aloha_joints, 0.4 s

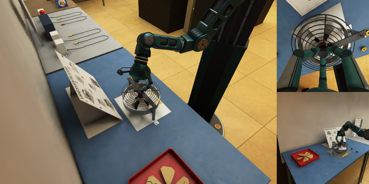R joints 43 24 84 30 -80 132, 468 -283 133, 0 -1 -100, -99 -13 0, 21, tips 0 -18 152, 16 9 152, -17 10 152. Torso joints 841. Base. Camera 958 26 717, -58 -38 -72, -52 86 -4
[0.744, 0.417, 1.461, 0.522, -1.402, 2.305, 0.14, 0.000, -0.018, 0.152, 0.016, 0.009, 0.152, -0.017, 0.010, 0.152, 0.841, 0.000, 0.000, 0.000]

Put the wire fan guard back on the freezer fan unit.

[0.744, 0.416, 1.462, 0.522, -1.403, 2.305, 0.19, 0.000, -0.021, 0.152, 0.020, 0.011, 0.152, -0.021, 0.012, 0.152, 0.841, 0.000, 0.000, 0.000]
